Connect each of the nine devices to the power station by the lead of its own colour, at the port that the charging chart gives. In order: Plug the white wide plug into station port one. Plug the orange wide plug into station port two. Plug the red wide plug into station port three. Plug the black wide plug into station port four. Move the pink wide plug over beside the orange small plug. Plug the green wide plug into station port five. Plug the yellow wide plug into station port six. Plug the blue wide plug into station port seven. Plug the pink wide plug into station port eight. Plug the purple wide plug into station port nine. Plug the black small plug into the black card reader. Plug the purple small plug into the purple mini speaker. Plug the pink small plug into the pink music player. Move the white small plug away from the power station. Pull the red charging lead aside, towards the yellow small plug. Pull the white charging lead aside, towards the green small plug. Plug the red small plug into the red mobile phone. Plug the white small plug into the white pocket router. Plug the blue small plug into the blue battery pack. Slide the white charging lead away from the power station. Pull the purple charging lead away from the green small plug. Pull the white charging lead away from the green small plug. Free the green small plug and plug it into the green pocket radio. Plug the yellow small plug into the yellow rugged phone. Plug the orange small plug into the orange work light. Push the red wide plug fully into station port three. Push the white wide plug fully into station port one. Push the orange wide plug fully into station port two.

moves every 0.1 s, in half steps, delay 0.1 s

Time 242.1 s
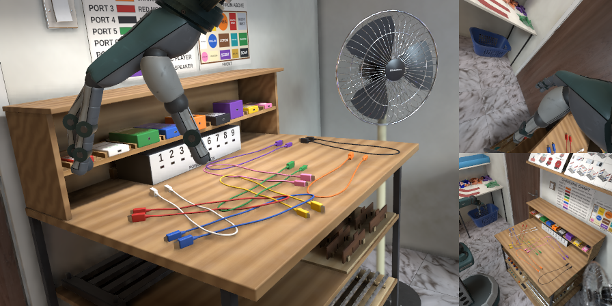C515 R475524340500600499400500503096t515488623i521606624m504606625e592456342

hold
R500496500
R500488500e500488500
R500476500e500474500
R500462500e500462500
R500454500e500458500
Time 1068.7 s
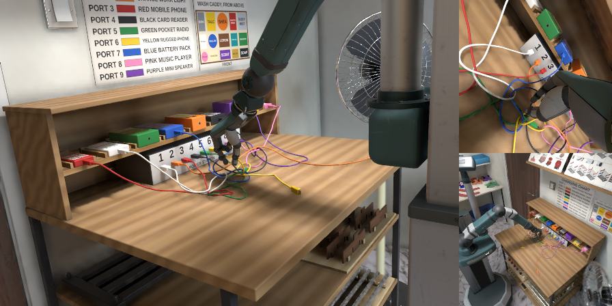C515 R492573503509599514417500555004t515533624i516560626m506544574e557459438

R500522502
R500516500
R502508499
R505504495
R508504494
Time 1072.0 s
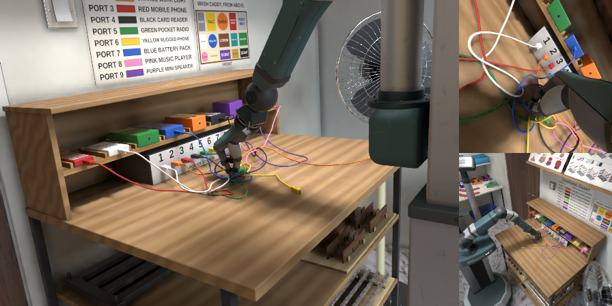C515 R494580501509598514417500555000t513542624i519548625m506544568e556462439

Rt505518494i502484493m500500497
Rm500500497
hold
Rt506519494m500501498
hold
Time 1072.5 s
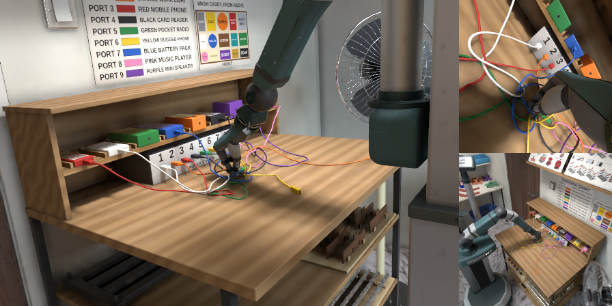C515 R494580501509598514417500555000t510542625i517548624m506544564e556462439

Ri503484493
hold
hold
hold
hold
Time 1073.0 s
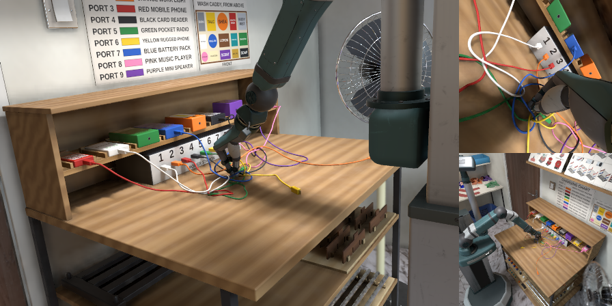C515 R494580501509598514417500555000t510542625i517548624m506545563e556462439

hold
hold
hold
hold
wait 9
R498498500
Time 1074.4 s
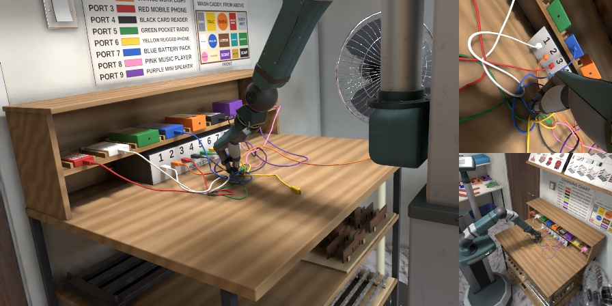C515 R494580501509598514417500555000t510542625i517548624m506545563e556462439

R494494499
R488492497500498500500
R484494496
R483496494500498500500
R483498492500496500500
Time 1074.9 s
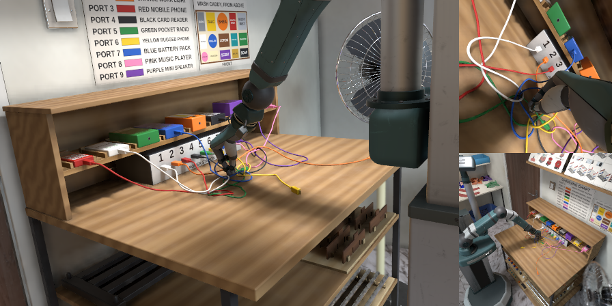C515 R491579501509599514416500554000t510542625i517548624m506545563e555462438

R486498491
R489498493
hold
R498500500
hold
Rt505502500i499503501
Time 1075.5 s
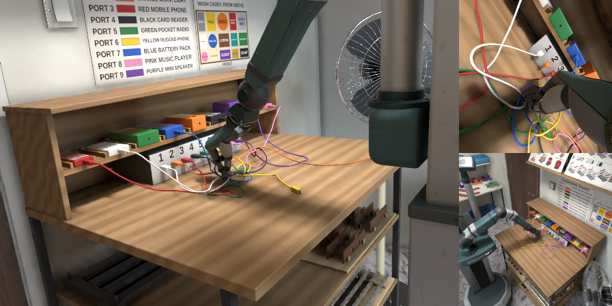C515 R489579500509599515415500553000t510542625i517548624m506545563e554462437

Rt507518494i503484493
Rt507519493
hold
hold
hold
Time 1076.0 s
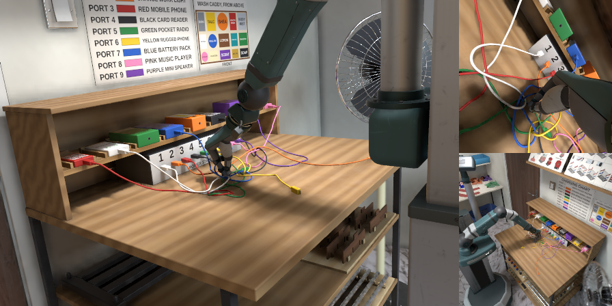C515 R489579500509599515415500553000t509543625i517547624m506545563e554462437

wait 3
Rt506501500i500504501
Rt505500499m500499504
Rt505506498i501495498m500499506
Rt505513496i503487495m500499505
R500500502t505519494i503481492m500500501
R500500510i502482492m500500497
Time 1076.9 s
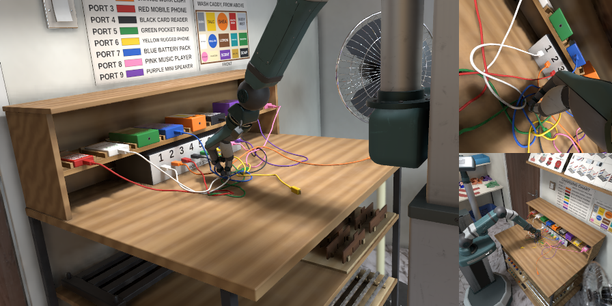C515 R489579500509599515415500553000t512543624i520549625m506544568e554462437

R500500516500502500500
R502500517m500500497
R501500513t508515495i502487494m500500499
R501502506t508504498i501498498m500500502
R501502502500500500500t507491500i498514502m500500508
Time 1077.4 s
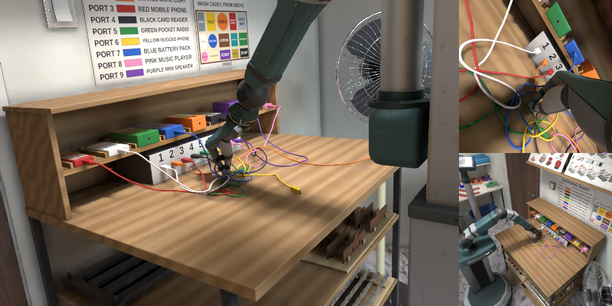C515 R489579503509598515416500554000t509544624i518547624m506544565e554464439

Rt506485501i497519502m500501507
R500498500t505487501i498514501m500500506
Ri498507500m500500503
hold
Ri499501500
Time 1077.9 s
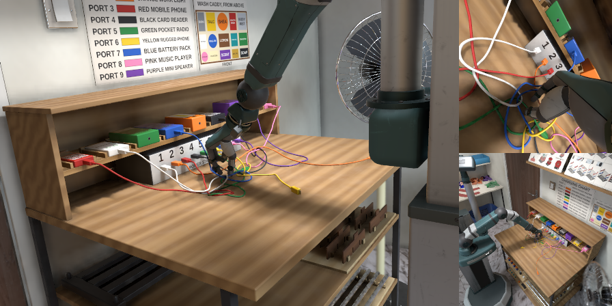C515 R489579503509598515416500554009t515530625i515564626m506544574e554464439

hold
hold
R502496500
R502488499
R507478497500502500500
R509468498498504501500
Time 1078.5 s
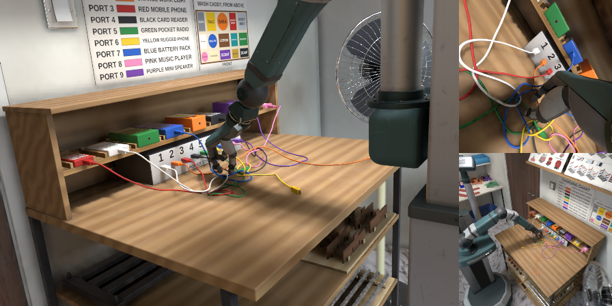C515 R490577503509599515416500554009t515530625i515564626m506544574e555462438

R514462501497508503500
R522464503493514504500
R529468507490522508500
R534472512488528509500
R540478515487530511500
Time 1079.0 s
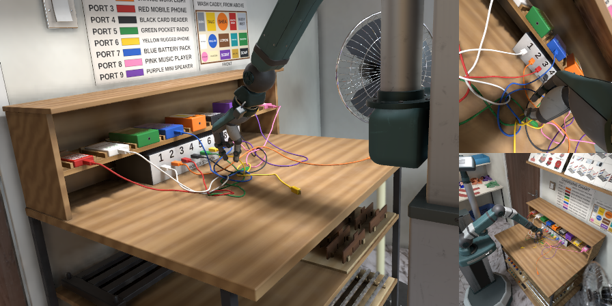C515 R494569504506600508423499564009t515530625i515564626m506544574e558456437

R544488521487530511500
R549500526489530512500
R552508531491532512500
R550510530491528510500
R542510522494522507500
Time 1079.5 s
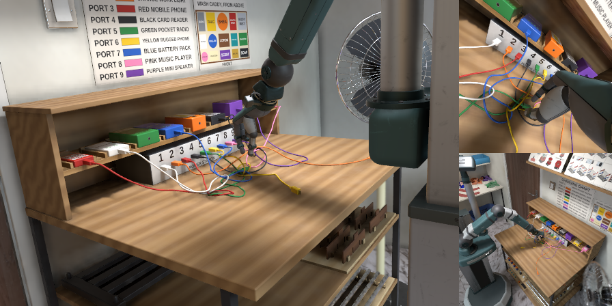C515 R506568509496600498444499583009t515530625i515564626m506544574e564452440

R527506515497514505500
R515502508
hold
hold
hold
R493508503501494496500t500502500i500498500
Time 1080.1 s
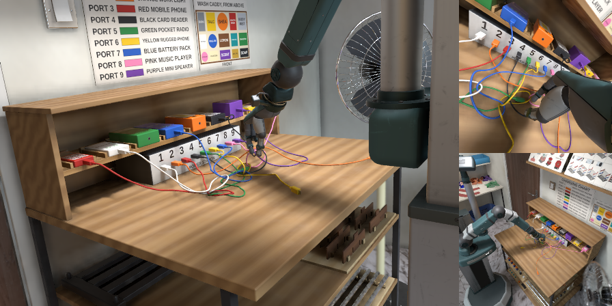C515 R510569512492600496451500587009t515530625i515564626m506544574e567452442

R484516507503488495500
R475524509506484491500
R471530510506482491500
R478530507506486493500
R486526505503492497500
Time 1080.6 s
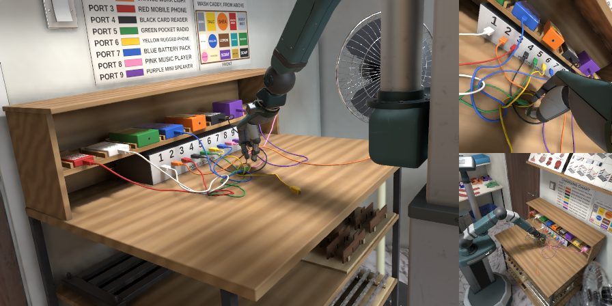C515 R506574514499600499441500581006t515531625i515562626m506544574e563460444

R493522503
R496522501
R496520501
R496512501
hold
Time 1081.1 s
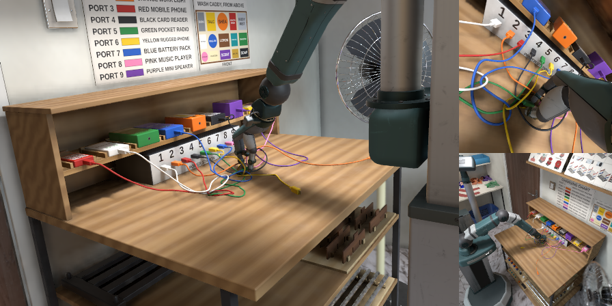C515 R504580515500600500440500580006t515531625i515562626m506544574e562464445

R500502498
hold
hold
hold
Rt500505500i501494500
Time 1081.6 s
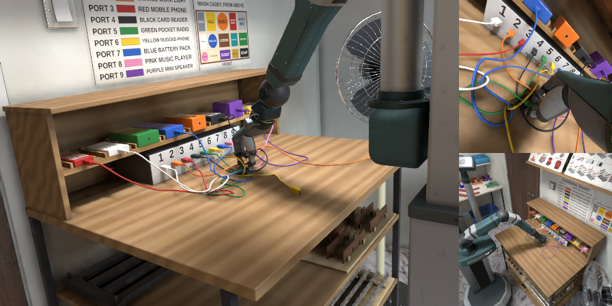C515 R504580515500600500440500580006t515532625i515562626m506544574e561464445

hold
Rt500505500i501494500
Rt500506500i500499500
Rt500506498i501493498
Rt501512496i502488496m500500497
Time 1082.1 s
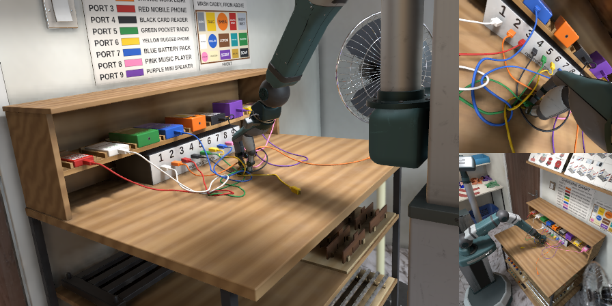C515 R504580515500600500440500580001t515535625i516559626m506544574e561464445

Rt501516494i503483494
Rm500500497
Rt501515495m500500497
Rm500500497
Rm500500497
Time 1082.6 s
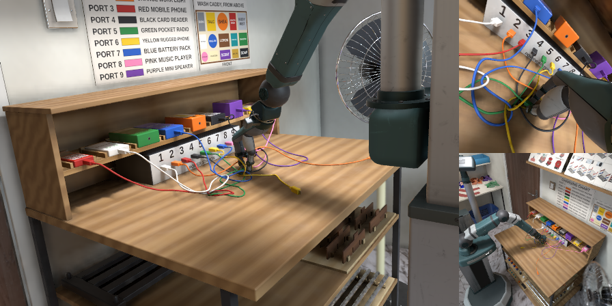C515 R504580515500600500440500580000t515536625i517556626m506544570e561464445

hold
Rm500500497
R498498500
R495490497500498500500
R493488496m500500497
R495492497
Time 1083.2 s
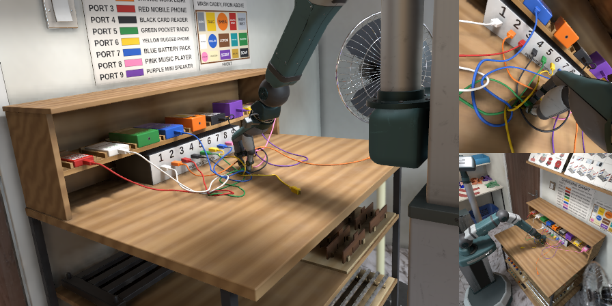C515 R503579514500600500439500579000t515536625i517556626m507544565e561463445

hold
hold
hold
R497498497
R494498492500502502500
R491496488497504503500
